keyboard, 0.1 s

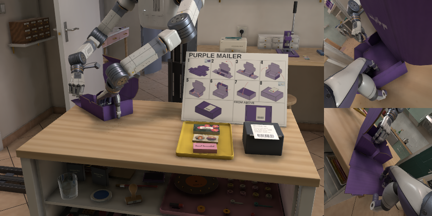R -415 541 1600, -7 98 -16, 25 -14 -96, 27, tips 16 17 107, 16 75 108, 6 44 74, -10 40 66, -21 39 59. L -216 523 1367, 7 100 3, 62 -2 -78, 64, tips 15 -8 124, 21 -82 125, 3 -92 123, -13 -86 122, -28 -88 109. Base. Camera 541, 0 34 94, 100 1 0

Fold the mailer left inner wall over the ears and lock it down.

R> d1 r3 s1 x3 thumb 0 1 -1 L> z5 middle 0 1 0
